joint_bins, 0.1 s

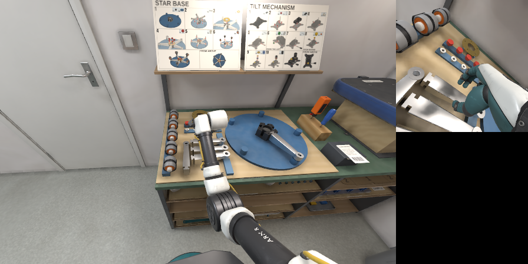R joints 45 -6 82 -10 -83 7, 653 -198 82, 0 0 -100, 99 -11 0, 39, tips 15 20 124, 24 73 125, 6 74 126, -10 40 66, -22 39 60. Torso joints 245. Base. Head -13 35. Camera 139 -22 608, 72 -18 -67, -22 -98 3

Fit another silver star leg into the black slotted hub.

126 128 127 128 131 128 103 128 128 128 128 128 128 128 128 128 128 128 128 128 128 128 128 128 128 128 128 128
